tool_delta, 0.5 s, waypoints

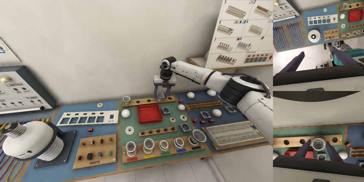R 174 491 469, 0 100 0, 100 0 -6, 68. L -368 100 79, 0 100 0, 99 0 10, 128. Base. Head -6 43. Camera 549, 0 68 73, 100 0 0

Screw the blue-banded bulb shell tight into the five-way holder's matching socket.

R500500505500500500477 L500500500 B500500500
